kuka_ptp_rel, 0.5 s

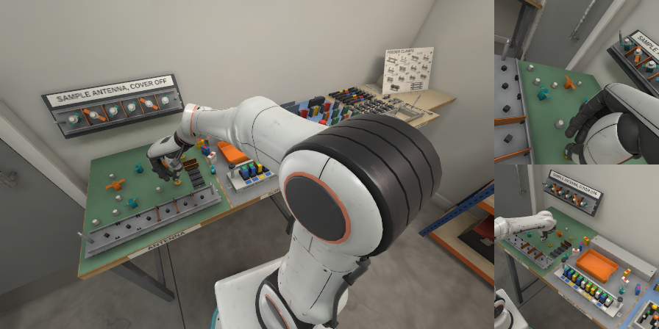R joints -16 -1 117 30 44 -77, 533 254 98, 4 6 -100, 58 81 7, 6, tips 21 53 176, 34 80 178, 9 81 177, -14 57 90, -31 56 83. Torso joints 394. Base. Camera 18 131 611, 67 -23 -71, -32 -95 0

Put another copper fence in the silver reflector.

PTP_REL {A1 -0.30, A2 2.08, A3 -2.00, A4 -22.60, A5 -14.21, A6 47.73}
GRIP(6.1)
SET_ring({ring_x -0.6, ring_y -0.1, ring_z 2.9})
SET_little({little_x 0.1, little_y 0.0, little_z 1.1})
